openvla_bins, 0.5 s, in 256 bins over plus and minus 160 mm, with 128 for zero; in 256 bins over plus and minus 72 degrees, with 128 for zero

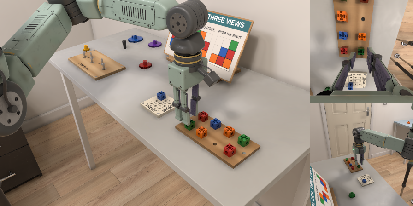R 88 25 708, 8 83 55, -76 41 -51, 31. Camera 475, -8 -83 -55

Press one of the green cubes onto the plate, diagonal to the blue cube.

131 141 136 128 128 128 66
